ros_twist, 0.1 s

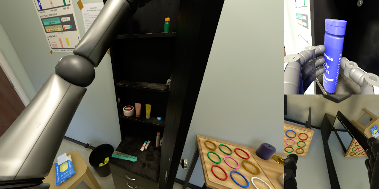R 278 -242 626, 21 31 -93, -44 88 20, 126, tips 0 -75 145, 23 74 147, 0 74 147, -23 74 147. L 713 334 990, 62 78 -6, 78 -62 0, 24, tips 0 22 145, 23 -20 147, 0 -20 147, -23 -19 147. Base. Head 17 25. Camera 140 27 816, 86 27 -42, 30 -95 0

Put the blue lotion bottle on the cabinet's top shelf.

right_twist: {linear: {x: 0.005, y: -0.004, z: -0.002}, angular: {x: 0.00, y: 0.00, z: 0.00}}
right_gripper: {position: 0.126}
right_thumb: {thumb_x: 0.000, thumb_y: 0.000, thumb_z: 0.000}
right_index: {index_x: 0.000, index_y: 0.000, index_z: 0.000}
right_middle: {middle_x: 0.000, middle_y: 0.000, middle_z: 0.000}
right_ring: {ring_x: 0.000, ring_y: 0.000, ring_z: 0.000}
left_twist: {linear: {x: 0.128, y: 0.037, z: -0.030}, angular: {x: 0.00, y: 0.00, z: 0.13}}
left_gripper: {position: 0.009}
left_thumb: {thumb_x: 0.000, thumb_y: 0.000, thumb_z: 0.000}
left_index: {index_x: 0.000, index_y: 0.000, index_z: 0.000}
left_middle: {middle_x: 0.000, middle_y: 0.000, middle_z: 0.000}
left_ring: {ring_x: 0.000, ring_y: 0.000, ring_z: 0.000}
cmd_vel: {linear: {x: 0.000, y: 0.000}, angular: {z: 0.00}}
head: {pan: 0.00, tilt: 0.00}
